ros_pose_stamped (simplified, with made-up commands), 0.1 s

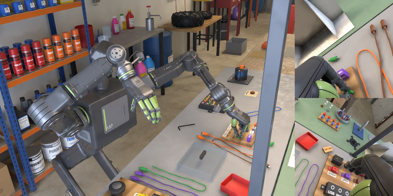R 421 -142 1184, 0 0 -100, 100 0 0, 96, tips 15 -12 123, 21 106 124, 4 106 125, -13 107 122, -28 104 102. L 569 340 896, 5 2 -100, -97 -22 -5, 0, tips 15 -36 125, 17 -51 125, 7 -44 69, -10 -40 61, -21 -40 55. Base. Camera 1031 -797 1676, -61 67 -44, 76 65 -5
right_pose: {position: {x: 0.4213, y: -0.1423, z: 1.1841}, orientation: {x: -0.707, y: -0.707, z: 0.001, w: 0.000}}
right_gripper: {position: 0.0960}
right_thumb: {thumb_x: 0.0150, thumb_y: -0.0120, thumb_z: 0.1231}
right_index: {index_x: 0.0211, index_y: 0.1056, index_z: 0.1242}
right_middle: {middle_x: 0.0040, middle_y: 0.1063, middle_z: 0.1253}
right_ring: {ring_x: -0.0125, ring_y: 0.1067, ring_z: 0.1216}
right_little: {little_x: -0.0281, little_y: 0.1044, little_z: 0.1022}
left_pose: {position: {x: 0.5695, y: 0.3398, z: 0.8956}, orientation: {x: -0.782, y: 0.623, z: -0.014, w: 0.021}}
left_gripper: {position: 0.0000}
left_thumb: {thumb_x: 0.0147, thumb_y: -0.0359, thumb_z: 0.1248}
left_index: {index_x: 0.0167, index_y: -0.0508, index_z: 0.1253}
left_middle: {middle_x: 0.0065, middle_y: -0.0436, middle_z: 0.0688}
left_ring: {ring_x: -0.0096, ring_y: -0.0402, ring_z: 0.0610}
left_little: {little_x: -0.0207, little_y: -0.0400, little_z: 0.0552}
base: {forward: 0.0000, left: 0.0000, turn_left: 0.000}

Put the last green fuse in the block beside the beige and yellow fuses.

right_pose: {position: {x: 0.4212, y: -0.1425, z: 1.1842}, orientation: {x: -0.707, y: -0.707, z: 0.001, w: 0.000}}
right_thumb: {thumb_x: 0.0149, thumb_y: -0.0120, thumb_z: 0.1231}
left_pose: {position: {x: 0.5649, y: 0.3433, z: 0.9199}, orientation: {x: -0.781, y: 0.624, z: -0.014, w: 0.021}}
left_thumb: {thumb_x: 0.0158, thumb_y: -0.0492, thumb_z: 0.1202}
left_index: {index_x: 0.0177, index_y: -0.0449, index_z: 0.1223}
left_middle: {middle_x: 0.0065, middle_y: -0.0436, middle_z: 0.0664}
left_ring: {ring_x: -0.0096, ring_y: -0.0402, ring_z: 0.0593}
left_little: {little_x: -0.0207, little_y: -0.0398, little_z: 0.0535}
